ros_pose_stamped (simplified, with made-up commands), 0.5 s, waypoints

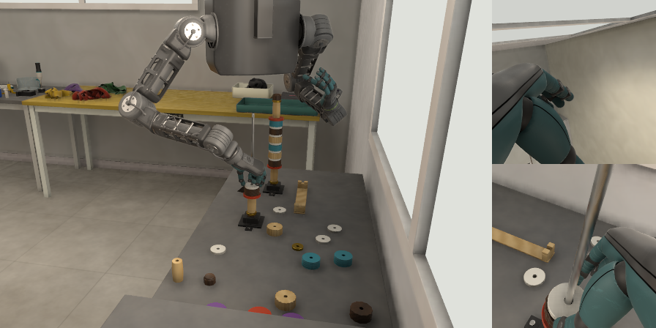R 314 -104 151, -36 14 -92, 40 92 -2, 28, tips 16 15 124, 15 74 126, 7 44 67, -10 41 59. L 207 154 492, -18 -76 63, -96 -2 -29, 96, tips 15 12 123, 21 -106 124, 4 -106 125, -13 -107 122. Base. Camera 1545 -536 695, -89 30 -34, 31 95 1
right_pose: {position: {x: 0.3145, y: -0.1039, z: 0.1511}, orientation: {x: -0.200, y: -0.959, z: -0.032, w: 0.196}}
right_gripper: {position: 0.0284}
right_thumb: {thumb_x: 0.0157, thumb_y: 0.0153, thumb_z: 0.1244}
right_index: {index_x: 0.0147, index_y: 0.0736, index_z: 0.1257}
right_middle: {middle_x: 0.0066, middle_y: 0.0439, middle_z: 0.0667}
right_ring: {ring_x: -0.0098, ring_y: 0.0414, ring_z: 0.0595}
left_pose: {position: {x: 0.2072, y: 0.1536, z: 0.4923}, orientation: {x: 0.197, y: -0.383, z: 0.685, w: 0.587}}
left_gripper: {position: 0.0960}
left_thumb: {thumb_x: 0.0150, thumb_y: 0.0120, thumb_z: 0.1231}
left_index: {index_x: 0.0211, index_y: -0.1057, index_z: 0.1242}
left_middle: {middle_x: 0.0040, middle_y: -0.1062, middle_z: 0.1253}
left_ring: {ring_x: -0.0125, ring_y: -0.1069, ring_z: 0.1215}
base: {forward: 0.0000, left: 0.0000, turn_left: 0.000}

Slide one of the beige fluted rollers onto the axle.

right_pose: {position: {x: 0.3145, y: -0.1039, z: 0.1513}, orientation: {x: -0.200, y: -0.959, z: -0.032, w: 0.196}}
right_gripper: {position: 0.0663}
right_thumb: {thumb_x: 0.0156, thumb_y: -0.0117, thumb_z: 0.1235}
right_index: {index_x: 0.0157, index_y: 0.1056, index_z: 0.1238}
right_middle: {middle_x: 0.0066, middle_y: 0.0439, middle_z: 0.0730}
right_ring: {ring_x: -0.0098, ring_y: 0.0404, ring_z: 0.0648}
base: {forward: 0.0000, left: 0.0000, turn_left: 0.001}
